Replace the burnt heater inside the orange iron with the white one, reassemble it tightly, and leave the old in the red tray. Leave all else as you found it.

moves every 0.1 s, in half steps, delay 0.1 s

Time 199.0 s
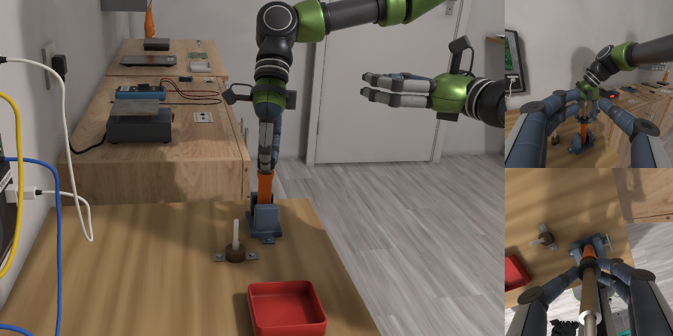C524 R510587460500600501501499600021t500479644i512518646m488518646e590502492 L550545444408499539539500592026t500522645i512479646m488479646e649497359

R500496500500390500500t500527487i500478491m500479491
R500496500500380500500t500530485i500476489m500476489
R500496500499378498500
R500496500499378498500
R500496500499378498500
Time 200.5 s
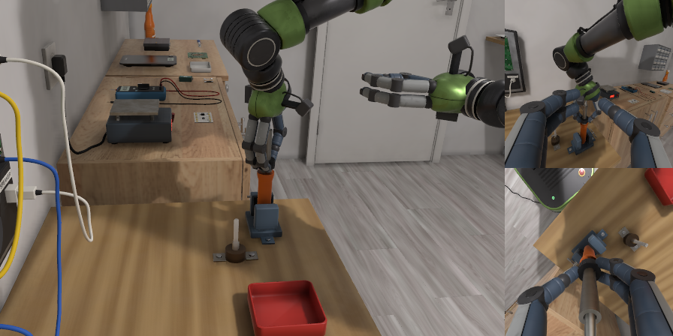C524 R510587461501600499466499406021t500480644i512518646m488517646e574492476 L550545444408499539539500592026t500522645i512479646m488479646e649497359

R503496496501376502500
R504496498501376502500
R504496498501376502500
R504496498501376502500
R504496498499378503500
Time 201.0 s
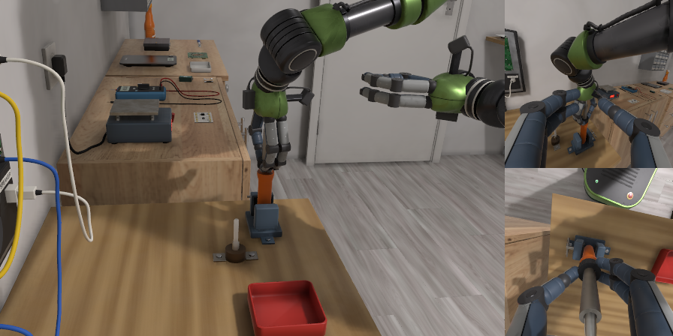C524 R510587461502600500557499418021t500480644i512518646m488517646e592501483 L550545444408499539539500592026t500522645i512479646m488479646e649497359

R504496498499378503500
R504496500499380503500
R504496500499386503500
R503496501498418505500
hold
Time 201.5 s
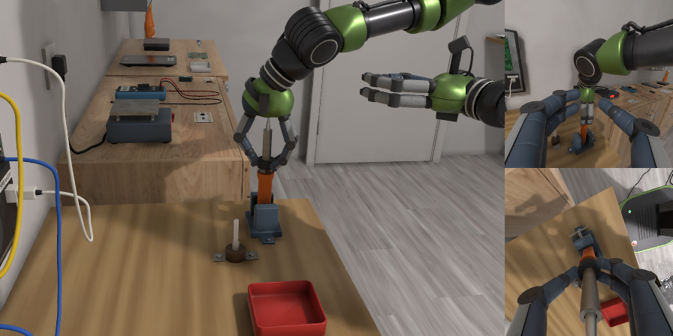C524 R510587460501600500600499491021t500480644i512518646m488517646e603505490 L550545444408499539539500592026t500522645i512479646m488479646e649497359

R503496501499486503500
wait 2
Rt500526488i500479491m500480491
Rt500511496i500491497m500491497
Rt500499500i500501500m500501500
R504496500500508500500t500498500i500502500m500502500
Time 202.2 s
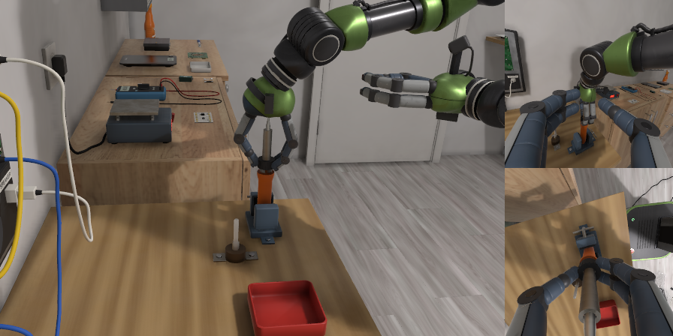C524 R510586460500600500600500497023t500478644i512519646m488518646e604505490 L550545444408499539539500592026t500522645i512479646m488479646e649497359

R504498500500540500500t500497500i500503500m500503500
R502498499500576500500t500497500i500504500m500503500
R502498499500604500500t500495500i500507500m500507500
R500498500500620500500t500495500m500507500
R500498500501630502500t500496501
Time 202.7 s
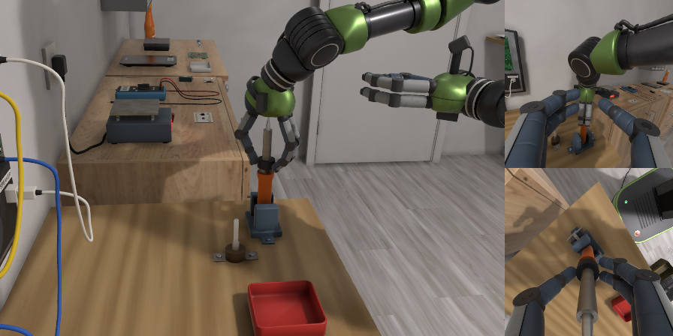C524 R510586460501600499582499443036t500472645i512525646m488525646e598504486 L550545444408499539539500592026t500522645i512479646m488479646e649497359

R500498500501632502500t500499501i500502501
R500498500503632501500
R500498500502632499500
R501496502499634498500
R501498502499634498500
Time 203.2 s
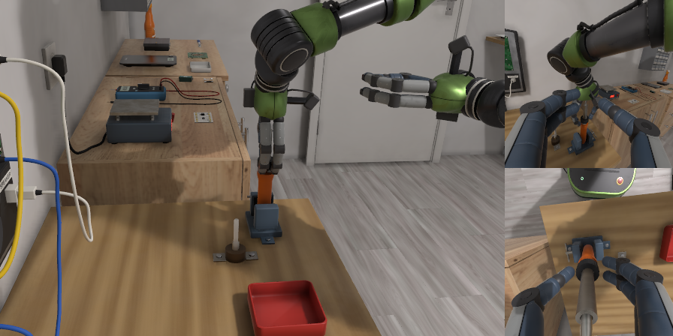C524 R510586460499600500492500400040t500471646i512527647m488527646e580496477 L550545444408499539539500592026t500522645i512479646m488479646e649497359

R501498502499632498500m500500501
R501498502501632497500
R504496503499632498500
R504496503500632500500
R502498504500632500500
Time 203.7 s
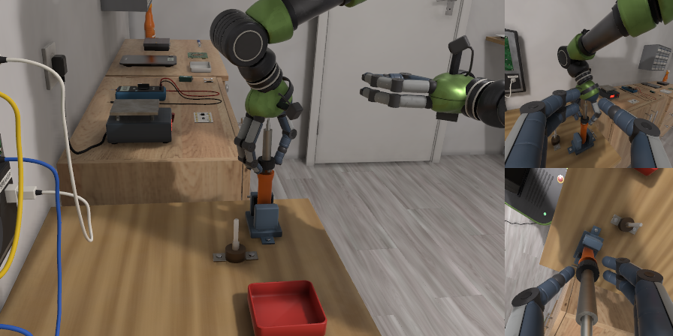C524 R510586460500600500415500448040t500471646i512527647m488528647e566487476 L550545444408499539539500592026t500522645i512479646m488479646e649497359

R502498504499632498500
R502498504499632498500
R504498503497632499500
R503498501498632501500
R504498500498632501500
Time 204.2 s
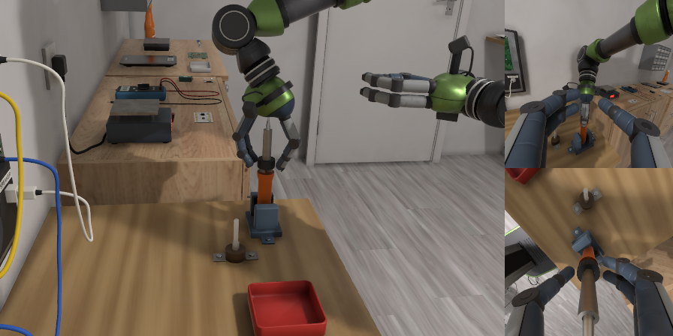C524 R510586460500600500417500556040t500471646i512527647m488528647e571493486 L550545444408499539539500592026t500522645i512479646m488479646e649497359

R504498500500632500500
R504498500500632500500
R503498501498634501500
R503500501498632501500
R503498501498604501500
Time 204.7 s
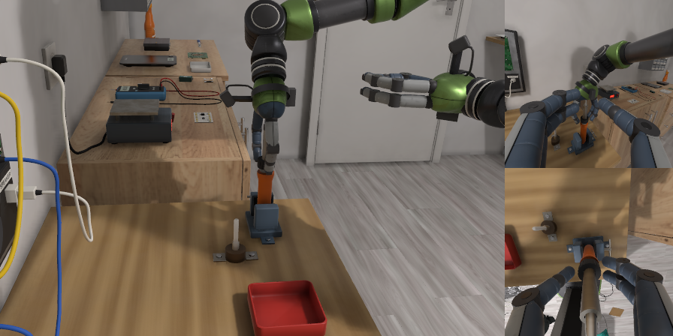C524 R510586460501600500507499600040t500471646i512527647m488528647e591502492 L550545444408499539539500592026t500522645i512479646m488479646e649497359

R502498499499558503500
hold
hold
hold
R503500501500500500500
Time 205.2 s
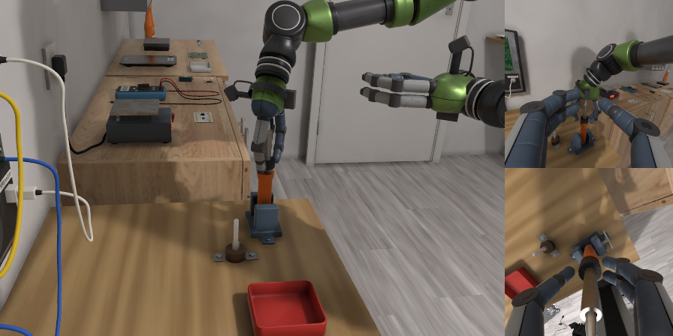C524 R510586460500600500532500595040t500471646i512527647m488528647e596504492 L550545444408499539539500592026t500522645i512479646m488479646e649497359

hold
Rt500505500i500494500m500494500
hold
Rt500505500i500494500m500494500
R503500501500498500500t500505500i500494500m500494500
Rt500505500i500494500m500494500
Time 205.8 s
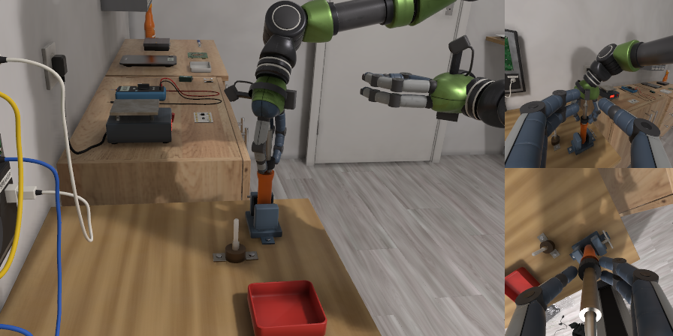C524 R510586460500600500532500595030t500475646i512522647m488522647e596504492 L550545444408499539539500592026t500522645i512479646m488479646e649497359

Rt500505500i500494500m500494500
Rt500502499i500498499m500498499
Rt500514494i500488495m500489495
R503498501500488500500t500526487i500479491m500480491
R501498502500448500500t500533482i500474488m500474488
R501498502500406500500m500476489
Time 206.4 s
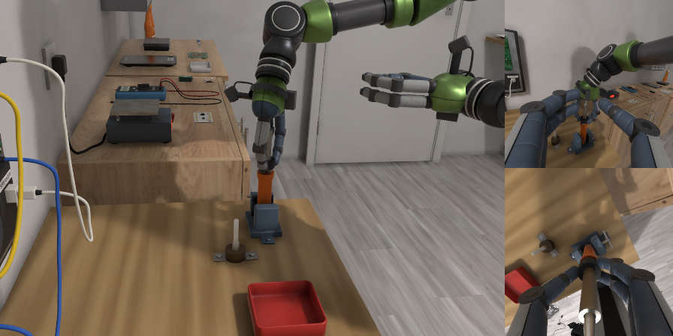C524 R510587460500600500527500596021t500480645i512519646m488517646e594503492 L550545444408499539539500592026t500522645i512479646m488479646e649497359

R501496502500378500500t500531484
R501496502500368500500t500530484
R500496500500366500500
R500496500499366498500
R498496501499366498500
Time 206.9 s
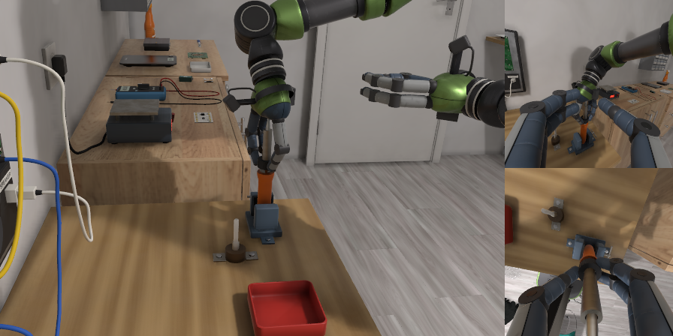C524 R510587460499600501438499578021t500480644i512518646m488517646e576495488 L550545444408499539539500592026t500522645i512479646m488479646e649497359

R498496501499366498500
R500494500499366498500
R499494498501366497500
R499494498501366497500
R499496498502366499500
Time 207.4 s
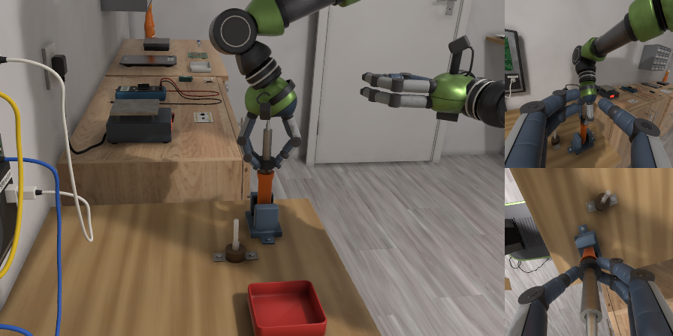C524 R510587461499600500400499496021t500480644i512518646m488517646e565487481 L550545444408499539539500592026t500522645i512479646m488479646e649497359

R501496497500366500500
R501496497500366500500
R501496497502366499500
R501496497503366501500
R503496496501366502500
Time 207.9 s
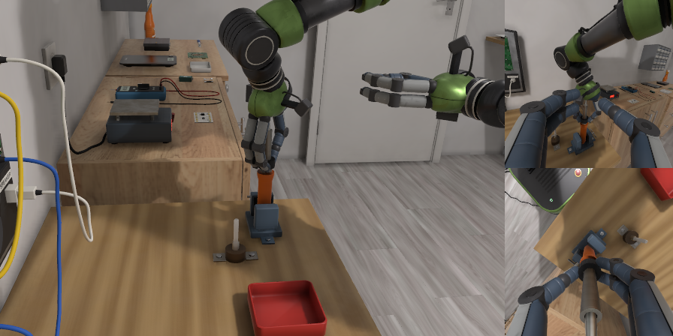C524 R510586461501600499462499408021t500480644i512518646m488517646e575493477 L550545444408499539539500592026t500522645i512479646m488479646e649497359

R503496496501364502500
R503496496501364502500
R504496498501364502500
R504496498501366502500
R504496498501368502500
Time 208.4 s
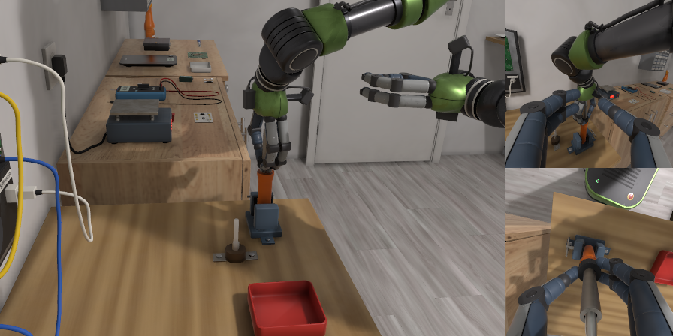C524 R510586461501600499561498421021t500480644i512518646m488517646e594502484 L550545444408499539539500592026t500522645i512479646m488479646e649497359

R504496498500374504500
R506496499499382503500
R504496500499414503500
R504496500499454503500
hold
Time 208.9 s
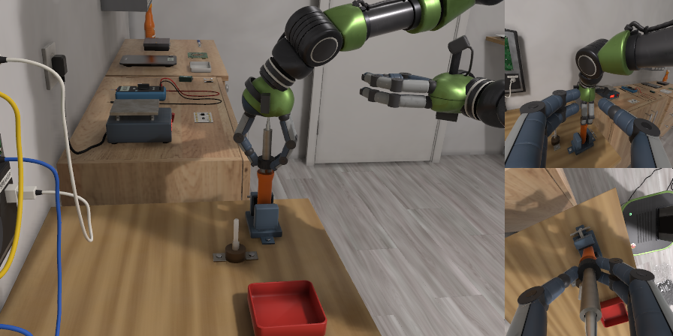C524 R510586460501600500600499493021t500480644i512518646m488517646e604505490 L550545444408499539539500592026t500522645i512479646m488479646e649497359

R503496501499496503500
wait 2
Rt500528486i500477490m500479491
Rt500513495i500489496m500490496
Rt500499500i500501500m500501500
R504496500500508500500t500498500i500502500m500502500
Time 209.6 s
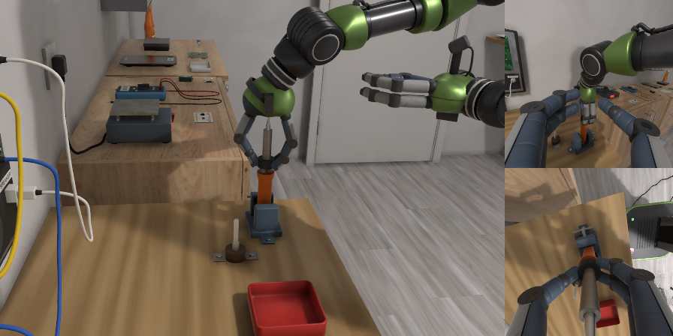C524 R510586460500600500600500497023t500478644i512518646m488517646e604505491 L550545444408499539539500592026t500522645i512479646m488479646e649497359

R504496500500540500500t500498500i500503500m500503500
R503498501500578500500t500497500i500504500m500504500
R501498502501608502500t500495500i500507500m500508500
R500498500501624502500t500494500i500507500
R499496498501632502500m500506500
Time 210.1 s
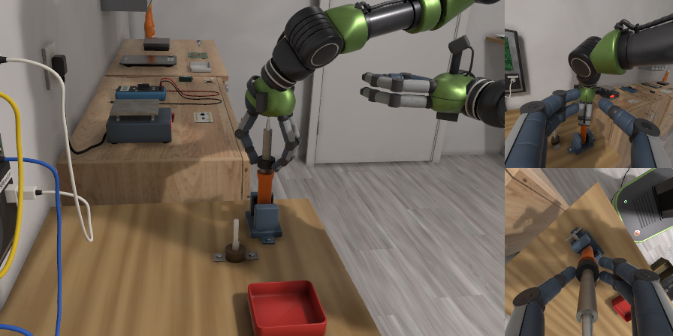C524 R510586460501600500586499450034t500473645i512524646m488523646e601504488 L550545444408499539539500592026t500522645i512479646m488479646e649497359

R499496498501634502500t500499500
R498498501502634499500
R500498500502632499500
R501498502499632498500
R501498502499632498500
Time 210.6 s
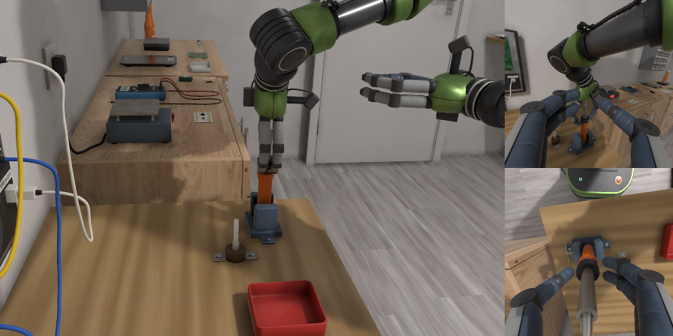C524 R510586460499600500490500401040t500470645i512528646m488528646e580495477 L550545444408499539539500592026t500522645i512479646m488479646e649497359

R501496502499632498500
R501496502501632497500
R504496503499632498500
R504498503500632500500
R502498504500632500500
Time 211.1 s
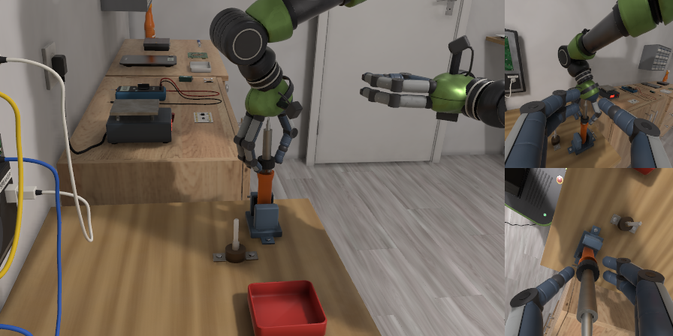C524 R510586460499600500409499458040t500470645i512528646m488528646e565487478 L550545444408499539539500592026t500522645i512479646m488479646e649497359

R502498504499632498500
R504498503499634498500
R503498501498634501500
R503498501498632501500
R504498503498632501500
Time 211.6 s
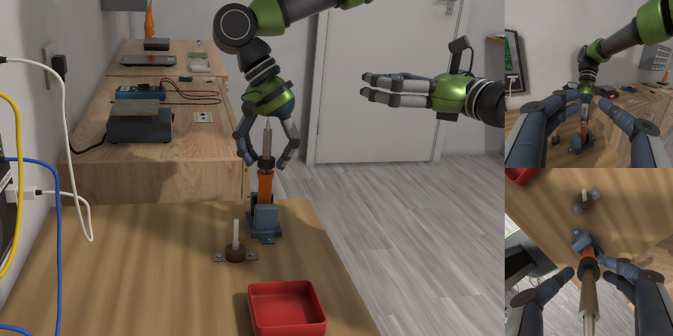C524 R510586460499600501418499558040t500470645i512528646m488528646e572493487 L550545444408499539539500592026t500522645i512479646m488479646e649497359

R504498503498632501500
R504498500498632501500
R503498501498632501500
R503500501498630501500
R502500499498600501500
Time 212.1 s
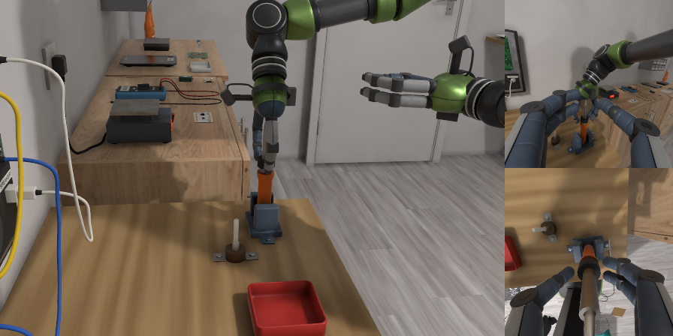C524 R510586461501600500509499600040t500470645i512528646m488528646e592502492 L550545444408499539539500592026t500522645i512479646m488479646e649497359

R504498498498554501500
R502498499
hold
hold
hold
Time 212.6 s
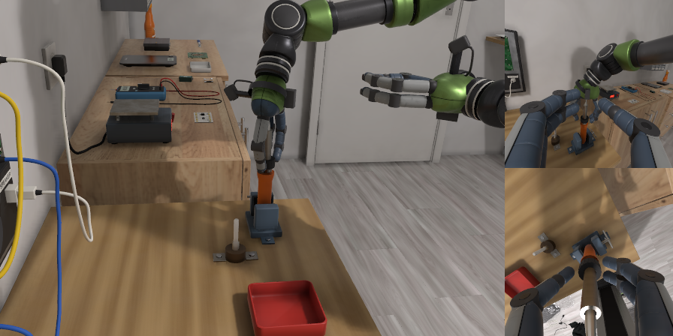C524 R510586460500600500532500595040t500470645i512528646m488528646e596504492 L550545444408499539539500592026t500522645i512479646m488479646e649497359

Ri500499500m500499500
Rt500504500i500496500m500496500
hold
Ri500496500
Rt500504500i500496500m500496500
R501500502500498500500t500504501i500496501m500496501
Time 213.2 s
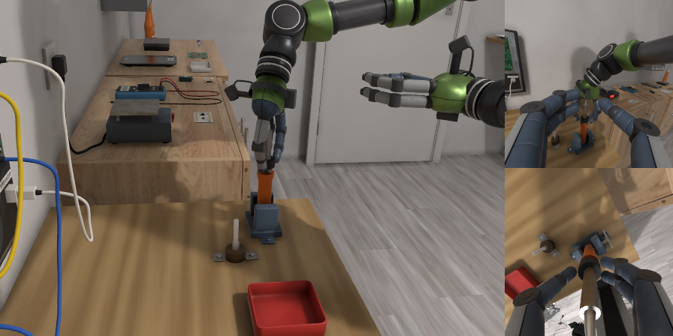C524 R510586460500600500532500595033t500474645i512524646m488524646e596504492 L550545444408499539539500592026t500522645i512479646m488479646e649497359

Ri500496501
R503498501501490502500t500504500i500495500m500496500
R503498501501454502500t500500499i500494500m500495500
R503498501500410500500i500498500m500494500
R500498500500380500500t500501500i500498499m500499500
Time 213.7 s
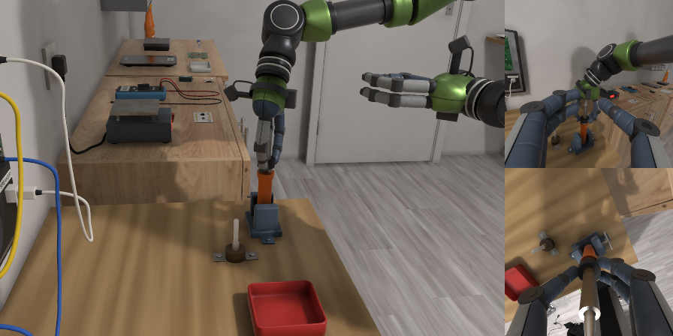C524 R510586460500600500515500599026t500477645i512519647m488519647e592502492 L550545444408499539539500592026t500522645i512479646m488479646e649497359

R500498500500370500500t500514496i500490496m500493497
R499498498500368500500t500526490i500480492m500484493
R499496498499366498500t500534483i500474488m500476489
R499496498501366497500t500532483i500474488
R500494500501368497500
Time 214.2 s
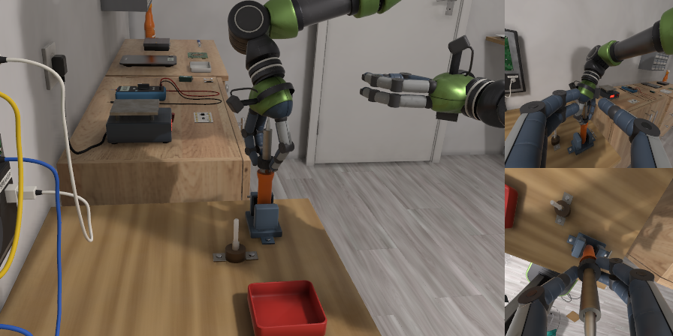C524 R510586461499600500424499565021t500480645i512518646m488517646e572493487 L550545444408499539539500592026t500522645i512479646m488479646e649497359

R499494498502368499500t500531484
R499494498500366500500
R501494497500366500500
R501494497502366499500
R501494497502366499500
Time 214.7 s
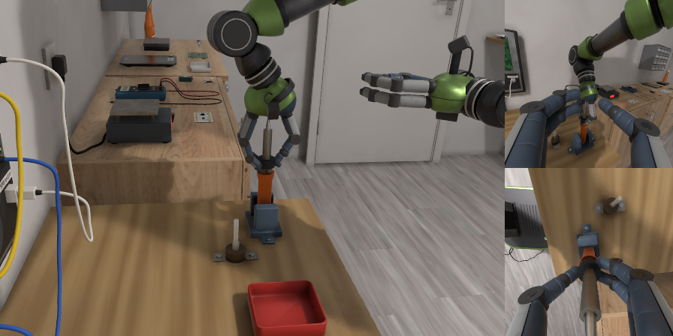C524 R510586461499600499405499467021t500480644i512518646m488517646e565487478 L550545444408499539539500592026t500522645i512479646m488479646e649497359

R501494497502366499500
R501494497501366502500
R503496496501366502500
R503496496501366502500
R503494496501366502500
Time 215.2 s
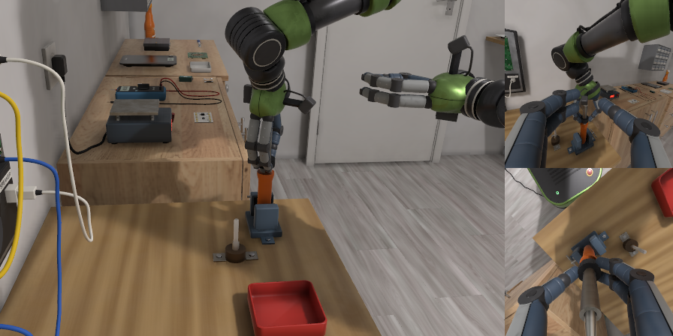C524 R510586461501600499480499402021t500480644i512518646m488517646e579495478 L550545444408499539539500592026t500522645i512479646m488479646e649497359

R503494496502366504500
R504496498502366504500
R504496498502366504500
R504494498499368503500
R504494498499374503500
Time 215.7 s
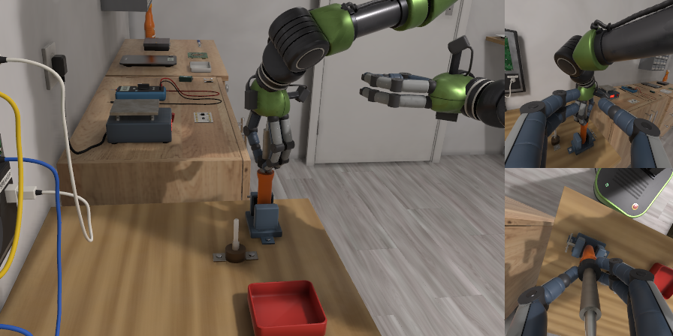C524 R510586460502600500574499433021t500480644i512518646m488517646e597503486 L550545444408499539539500592026t500522645i512479646m488479646e649497359

R504496500499380503500
R504494500498410505500
R504494500498450505500
hold
hold
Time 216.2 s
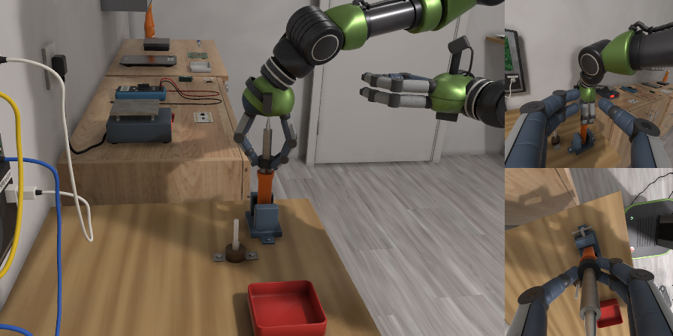C524 R510586460501600500600499495021t500480644i512518646m488517646e604505490 L550545444408499539539500592026t500522645i512479646m488479646e649497359

hold
Rt500529486i500475489m500478490
Rt500515495i500488496m500489496
Rt500499500i500500501m500500501
Rt500499500i500502500m500502500
R503496501500508500500t500498500i500503500m500503500
R503498501500542500500t500498499i500504499m500504499
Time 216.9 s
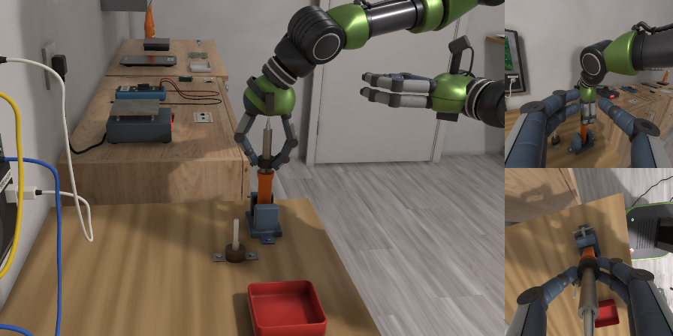C524 R510586460500600500600500497025t500476645i512519647m488518647e604505491 L550545444408499539539500592026t500522645i512479646m488479646e649497359

R500498500500580500500t500494500i500508500m500509500
R500498500500608500500t500494500
R500498500501624502500t500494500
R499498498501630502500t500499500
R499498498501632502500t500501500
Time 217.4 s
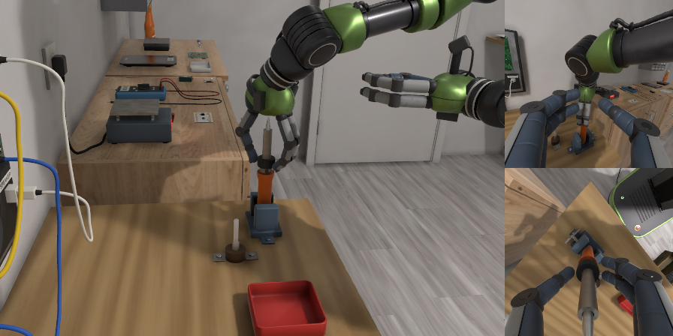C524 R510586461501600499574499433040t500469645i512527647m488527647e595502484 L550545444408499539539500592026t500522645i512479646m488479646e649497360

R500496500501632502500i500501500m500501500
R501496502502632499500
R501496502502632499500
R501498502501632497500
R503498501499632498500
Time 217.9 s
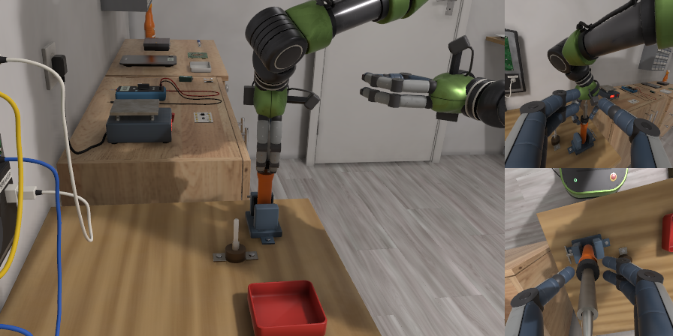C524 R510586460499600500480500402040t500471645i512528647m488528647e576493476 L550545444408499539539500592026t500522645i512479646m488479646e649497359

R501498502499634498500
R501496502499634498500
R502496504499632498500
R502498504500632500500
R504498503500632500500
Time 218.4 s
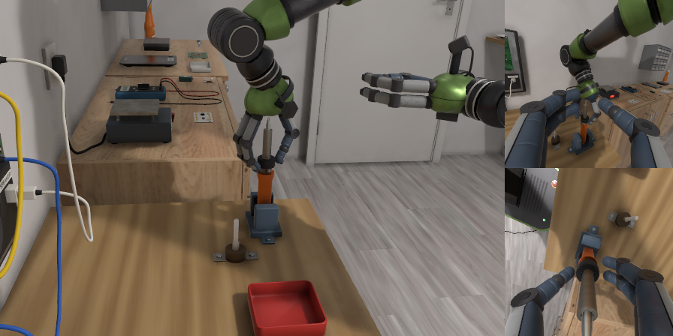C524 R510586460500600500405500468040t500471645i512528647m488528647e564487479 L550545444408499539539500592026t500522645i512479646m488479646e649497359

R504498503500632500500
R504498503497632499500
R504498503497632499500
R503498501498632501500
R503498501500632500500
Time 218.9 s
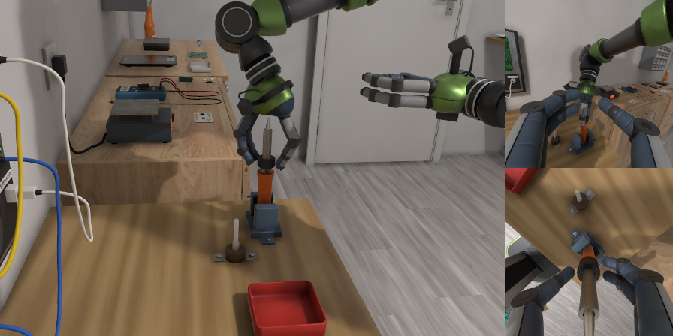C524 R510586460500600500425500566040t500471645i512528647m488528647e576495488 L550545444408499539539500592026t500522645i512479646m488479646e649497359

R504500500498632501500
R503500501498632501500
R504500500498632501500
R503498501501632502500
R503498501501632502500
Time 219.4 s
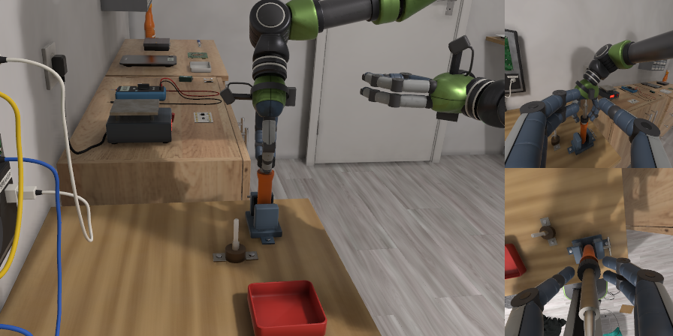C524 R510586460501600500519499598040t500471645i512528647m488528647e595503492 L550545444408499539539500592026t500522645i512479646m488479646e649497359

R502498499499600503500
R501498497497554504500
hold
hold
hold
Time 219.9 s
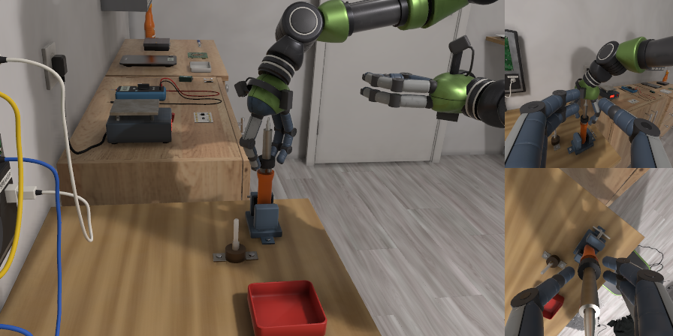C524 R510586460500600499568500574040t500471645i512528647m488528647e602505493 L550545444408499539539500592026t500522645i512479646m488479646e649497359

hold
Rt500501500i500498500m500498500
Rt500504500i500495500m500495500
hold
R503500501502498499500t500504500i500495500m500495500
Rt500504500i500495500m500495500
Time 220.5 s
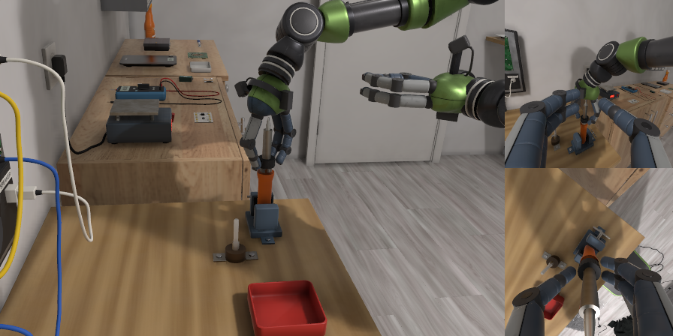C524 R510586460500600500567500574033t500474645i512524647m488524647e602505493 L550545444408499539539500592026t500522645i512479646m488479646e649497359

Rt500504500i500495500m500495500
Rt500504501i500495500m500495500
R503498501498492501500t500499500i500495500m500495500
R503498501500456500500t500501500i500499500m500499500
R503498501500414500500t500513495i500490496m500491496
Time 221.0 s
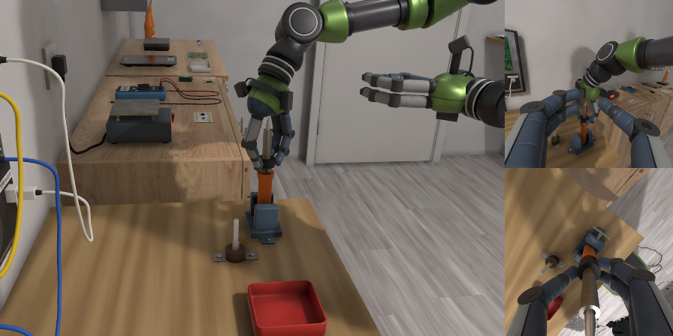C524 R510586460500600500566500575025t500477646i512520647m488519647e602505493 L550545444408499539539500592026t500522645i512479646m488479646e649497359

R500498500500384500500t500526489i500481492m500483493
R498498501498372501500t500533483i500475488m500476489
R500496500498368501500m500478490
R500496500498366501500i500475489m500477490
R500496500499366498500t500530485
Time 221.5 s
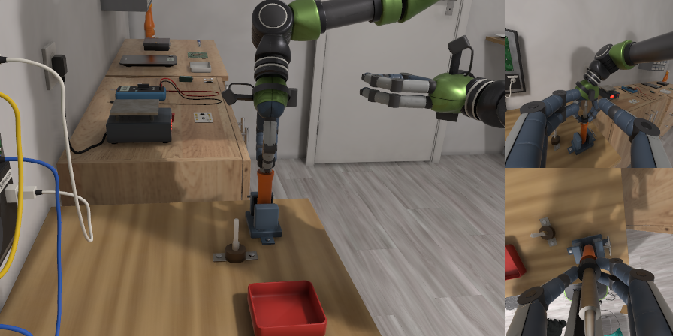C524 R510586460499600501478499598021t500480644i512518646m488516646e585500491 L550545444408499539539500592026t500522645i512479646m488479646e649497359

R500496500499368498500
R499496498501368497500
R499496498502368499500
R499496498502366499500
R499496498500366500500
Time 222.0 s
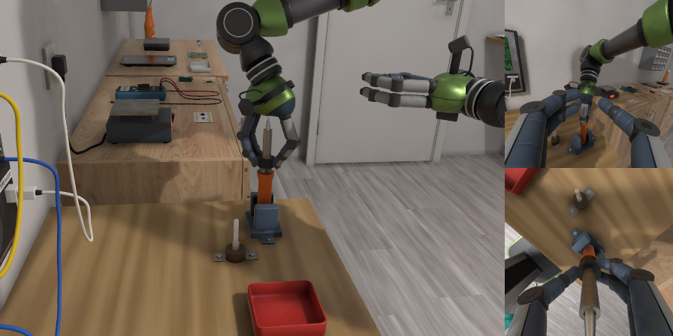C524 R510586461500600500409500541020t500480644i512518646m488516646e570491485 L550545444408499539539500592026t500522645i512479646m488479646e649497359

R501496497500366500500
R501496497502366499500
R501496497502366499500
R501496497503366501500
R503496496501366502500
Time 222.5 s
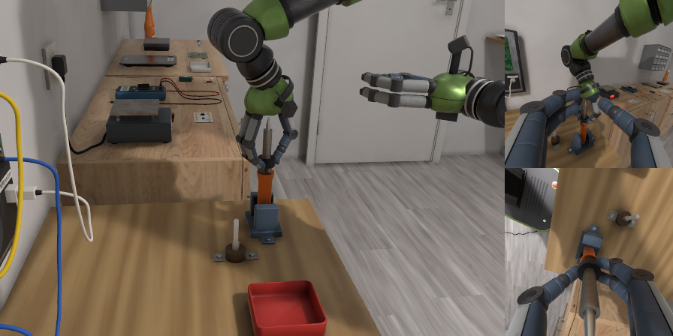C524 R510586461501600499425500434021t500480644i512518646m488516646e569489476 L550545444408499539539500592026t500522645i512479646m488479646e649497359

R503496496501366502500
R503496496501366502500
R503496496501366502500
R504496498502366504500
R504496498502366504500
